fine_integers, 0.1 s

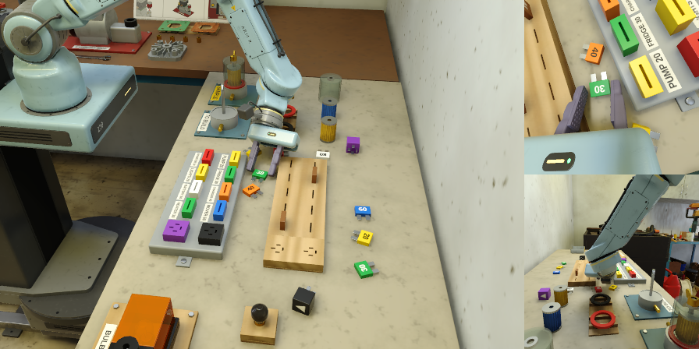R 578 -171 17, -18 -75 -64, -97 23 1, 36. Camera 711 -974 620, -11 79 -61, 99 14 0
57775,-17063,1744,14718,-18467,6860,3606

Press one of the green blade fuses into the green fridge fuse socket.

58582,-15389,3244,14726,-18462,6864,3767
